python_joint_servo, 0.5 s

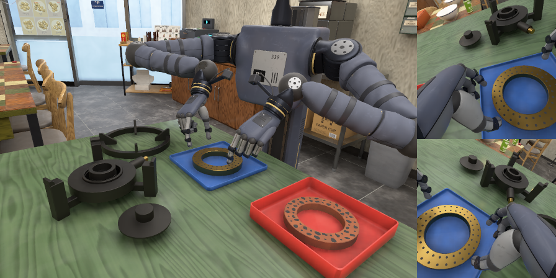R joints 86 41 -97 137 40 -80 113, 432 -52 859, 5 31 -95, 100 -10 2, 44, tips 15 6 124, 15 87 125, 6 43 75, -10 40 66, -21 39 60. L joints 50 49 -56 135 43 -80 74, 445 99 859, -1 -31 -95, -100 8 -1, 44, tips 15 -6 124, 15 -87 126, 6 -44 75, -10 -40 66, -21 -39 59. Torso joints 584. Camera 1037 434 1194, -74 -55 -40, -61 80 2
right.servo_j([1.498, 0.712, -1.687, 2.383, 0.690, -1.396, 1.977])
right.gripper.move(0.044)
right.move_thumb(0.015, 0.006, 0.124)
right.move_index(0.015, 0.087, 0.125)
right.move_middle(0.006, 0.043, 0.075)
right.move_ring(-0.010, 0.040, 0.066)
right.move_little(-0.021, 0.039, 0.060)
left.servo_j([0.870, 0.857, -0.974, 2.358, 0.744, -1.397, 1.297])
left.gripper.move(0.044)
left.move_thumb(0.015, -0.006, 0.124)
left.move_index(0.015, -0.087, 0.126)
left.move_middle(0.006, -0.044, 0.075)
left.move_ring(-0.010, -0.040, 0.066)
left.move_little(-0.021, -0.039, 0.059)
torso.move(0.584)

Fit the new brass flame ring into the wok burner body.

right.servo_j([1.426, 0.701, -1.760, 2.353, 0.561, -1.360, 2.009])
right.move_ring(-0.010, 0.040, 0.067)
left.servo_j([0.781, 0.861, -1.018, 2.328, 0.633, -1.316, 1.292])
left.move_ring(-0.010, -0.040, 0.065)
